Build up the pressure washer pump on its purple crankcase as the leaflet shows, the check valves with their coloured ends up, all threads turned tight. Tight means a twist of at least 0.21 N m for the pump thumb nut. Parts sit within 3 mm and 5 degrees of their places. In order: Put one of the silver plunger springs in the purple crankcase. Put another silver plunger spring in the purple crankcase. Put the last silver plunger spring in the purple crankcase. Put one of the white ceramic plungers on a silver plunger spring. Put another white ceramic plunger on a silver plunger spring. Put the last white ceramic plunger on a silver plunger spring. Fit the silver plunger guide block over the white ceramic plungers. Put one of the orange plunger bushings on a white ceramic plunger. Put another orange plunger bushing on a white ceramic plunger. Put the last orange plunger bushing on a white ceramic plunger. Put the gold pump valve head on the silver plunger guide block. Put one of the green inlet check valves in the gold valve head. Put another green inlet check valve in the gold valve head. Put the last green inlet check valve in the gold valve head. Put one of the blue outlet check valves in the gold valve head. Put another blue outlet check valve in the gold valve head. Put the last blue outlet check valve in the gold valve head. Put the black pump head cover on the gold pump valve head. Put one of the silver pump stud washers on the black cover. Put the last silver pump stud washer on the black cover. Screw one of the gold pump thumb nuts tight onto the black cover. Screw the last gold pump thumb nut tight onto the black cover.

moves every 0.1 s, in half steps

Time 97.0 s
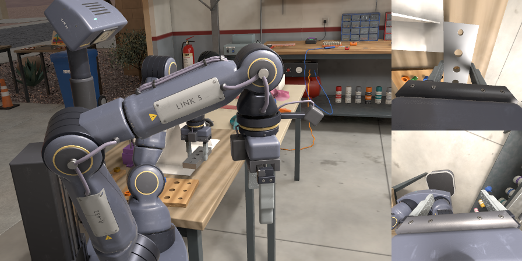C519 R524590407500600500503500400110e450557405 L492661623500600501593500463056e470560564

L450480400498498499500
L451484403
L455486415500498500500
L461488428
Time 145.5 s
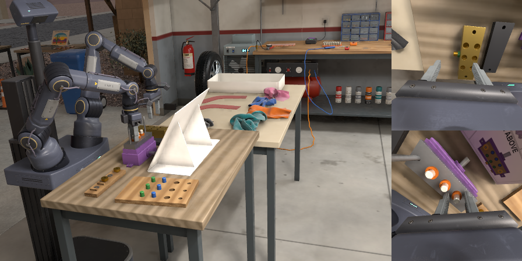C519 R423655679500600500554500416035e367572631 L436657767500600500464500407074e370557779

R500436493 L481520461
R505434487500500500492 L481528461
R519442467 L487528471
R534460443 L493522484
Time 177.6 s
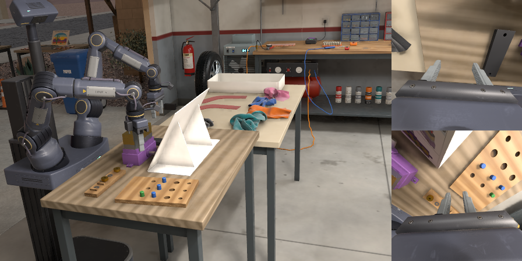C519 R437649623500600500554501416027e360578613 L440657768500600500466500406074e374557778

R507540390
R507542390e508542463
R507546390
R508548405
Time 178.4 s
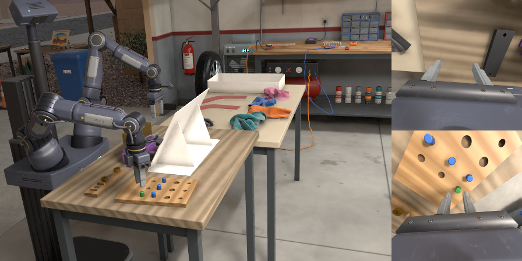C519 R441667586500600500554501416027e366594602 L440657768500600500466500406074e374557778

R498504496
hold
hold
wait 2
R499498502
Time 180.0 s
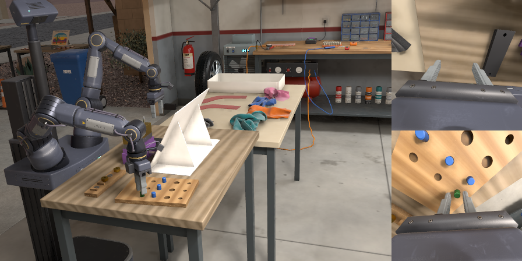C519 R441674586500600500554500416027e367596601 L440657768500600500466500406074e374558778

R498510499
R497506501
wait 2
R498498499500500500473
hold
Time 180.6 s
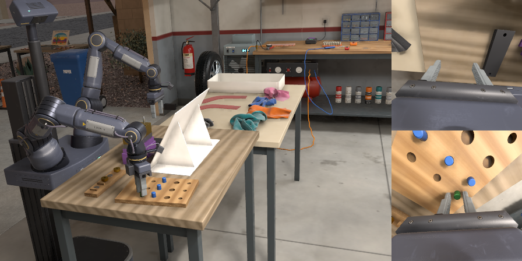C519 R441675586500600500554500416027e367597601 L440657768500600500466500406074e374557778

hold
hold
hold
hold
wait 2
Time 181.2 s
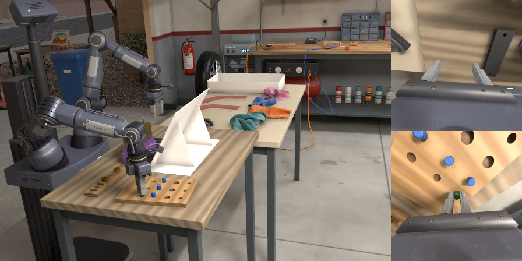C519 R441675586500600500554500416015e367597601 L440657768500600500466500406074e374557778

R499476502
R498452508
R493434531
R490426559
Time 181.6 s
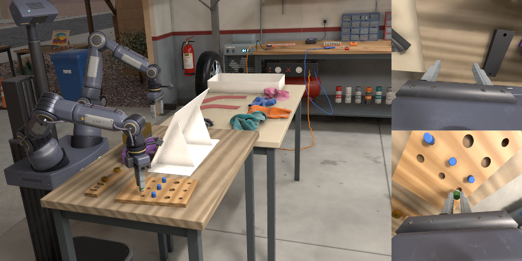C519 R441667589500600500554500416015e365592603 L440657768500600500466500406074e374557778

R491430585e480454525
R495434606e487456530
R500444614e497462536
R503452616e505470538
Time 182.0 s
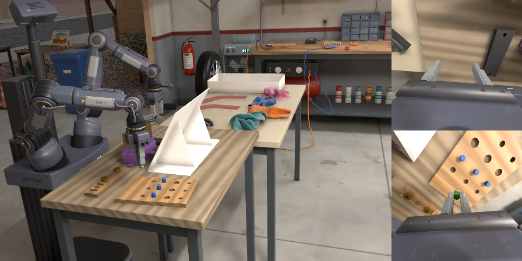C519 R440653610500600500554500416015e362582610 L440657768500600500466500406074e374557778

R506456622e511476539
R504458621
R501462619
R495464621
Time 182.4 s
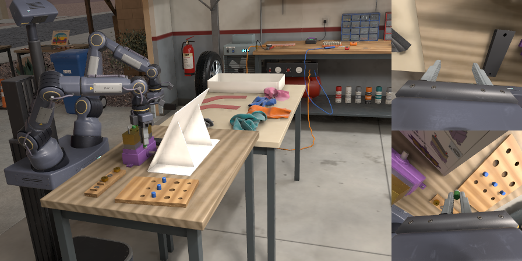C519 R441644637500600500554500416015e365577619 L440657768500600500466500406074e374557778

R483468618
R470470620
R452476616
R437482605
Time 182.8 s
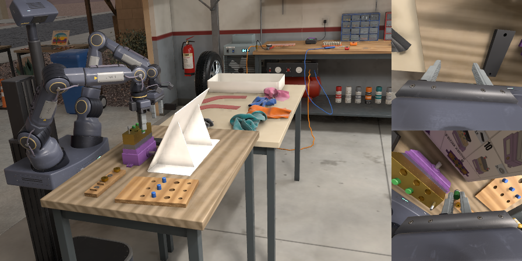C519 R435638663500600500554500416015e365572628 L440657768500600500466500406074e374557778

R428490590e475476518
R425498572e473480510
R443510545
R461516526
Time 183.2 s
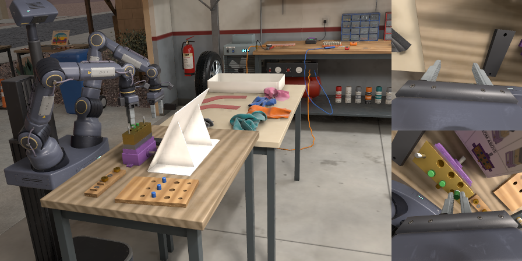C519 R421637679500600500554500416015e360567631 L440657768500600500466500406074e374557778

R482512510
R492502502
hold
hold
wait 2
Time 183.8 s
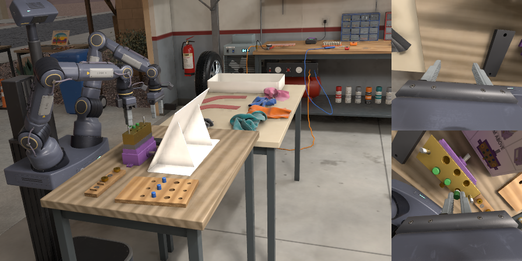C519 R419639681500600500554500416014e359567631 L440657768500600500466500406074e374557778

R498500496
hold
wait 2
R497500498
R497506498
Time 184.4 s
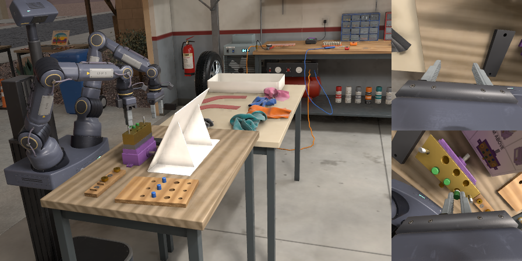C519 R419639680500600500554500416014e359567631 L440657768500600500466500406074e374557778

R498510499
R498510499
R498508499
R497510498
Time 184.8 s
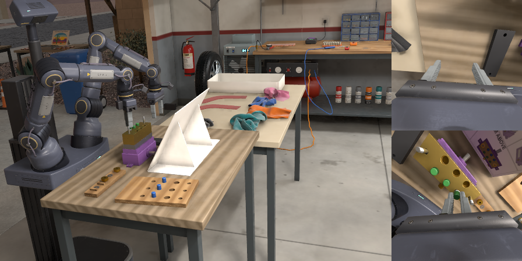C519 R419641680500600500554500416014e360567631 L440657768500600500466500406074e374557778

R497512498
R498510499
R498510499
R498510499
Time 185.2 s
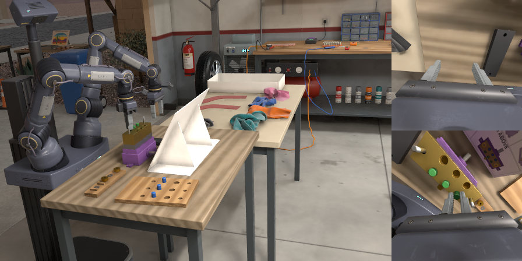C519 R419644680500600500554500416014e361568631 L440657768500600500466500406074e374557778

R497508498500500500513
hold
hold
hold
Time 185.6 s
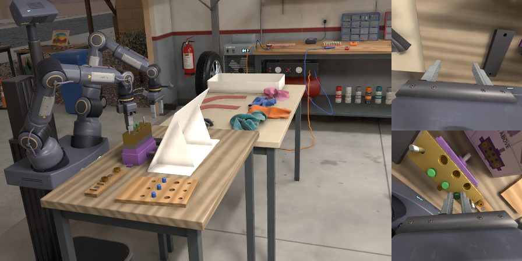C519 R419645680499600500554500416024e361568631 L440657768500600500466500406074e374557778

hold
hold
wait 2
R497476501
R498452499
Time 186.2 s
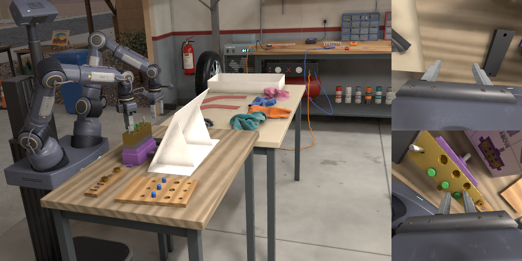C519 R419643680499600500554500416027e361568631 L441657768500600500466500406074e374557778

R500436493
R505436484
R517454464
R529474440500502500500
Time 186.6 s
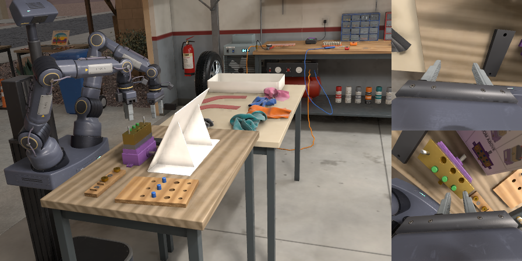C519 R421631677500600500554500416027e358566631 L440657768500600500466500406074e374557778

R538498413500504500500
R542518399499504497500
R543532393499506497500
R540540394500506500500e517530464
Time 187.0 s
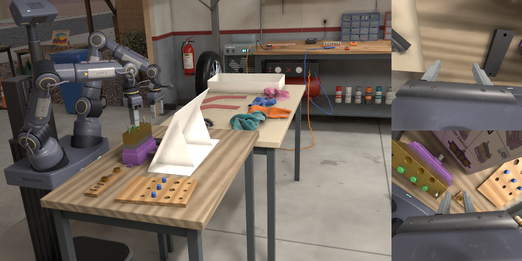C519 R430634656500600500551500414027e358569625 L440657768500600500466500406074e374557778

R542548395500506500500
R544550398498506499500
R548554403498506499500
R551558407500506500500
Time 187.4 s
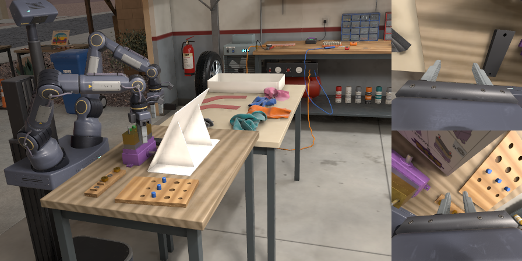C519 R441645634500600500547500412027e365577618 L440657768500600500466500406074e374558778

R557564413501506498500
R559564421499504497500
R558566434498504499500
R551562449498504499500
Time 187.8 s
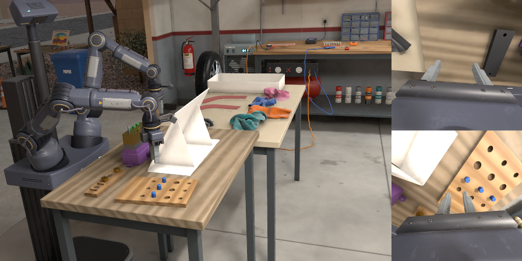C519 R453659617499600500544501410027e376590615 L440657768500600500466500406074e374558778

R537550469
R519536483
R508518495
R501504498
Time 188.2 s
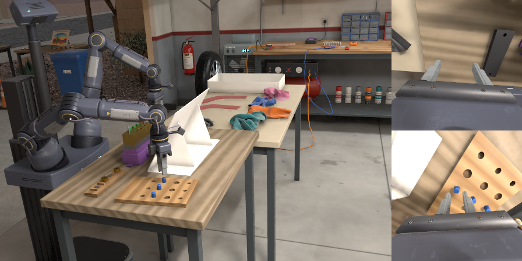C519 R459668612500600500543500410027e382598615 L440657768500600500466500406074e373558778

hold
hold
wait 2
R499498502
hold
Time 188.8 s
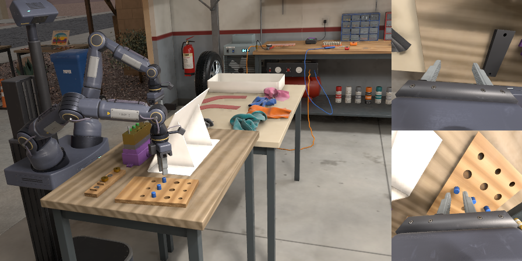C519 R459668613500600500543500410027e382598615 L440657768500600500466500406074e374558778

hold
hold
R496512500
R497524498
R497528498
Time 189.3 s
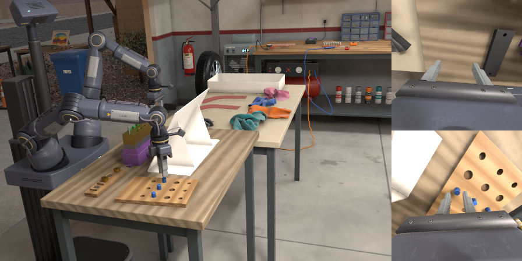C519 R459670613500600500543500410027e382599615 L440657768500600500466500406074e374558778

R498524499
R498518499
R498512499
R497506498
